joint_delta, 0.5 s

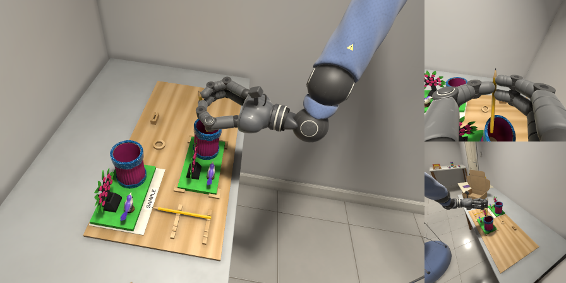R joints 125 23 -147 129 -14 -80 -128, 835 -99 1009, 99 10 -12, 12 -97 20, 0, tips 0 -13 159, 15 9 160, -15 9 160. Torso joints 572. Base. Camera 569 408 1469, 28 -63 -72, -88 -47 7

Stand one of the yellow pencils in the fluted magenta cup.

R486405502486098490962500t500502499i500498499m500499499 B500500500
